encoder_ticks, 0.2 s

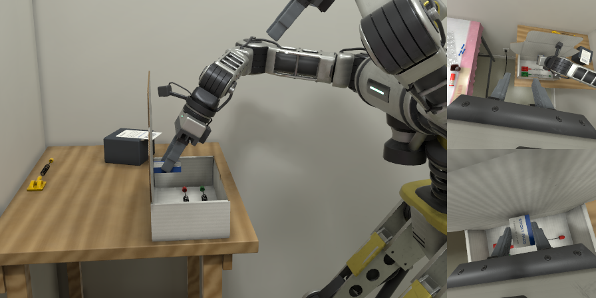R joints 97 21 -96 92 -113 77 74, 556 -49 116, 51 0 -86, 1 -100 0, 41. L joints 124 36 -61 113 -81 111 72, 361 119 411, 61 -8 -79, -14 -99 0, 45. Torso joints 287. Base. Camera 562 1063 485, -11 -95 -29, -99 11 1
3150,2293,953,3096,758,2919,2893,41,3457,2461,1353,3330,1125,3310,2862,45,287,0,0,2048

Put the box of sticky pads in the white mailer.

3145,2292,951,3096,753,2915,2895,38,3457,2461,1353,3330,1125,3310,2862,45,287,0,0,2048
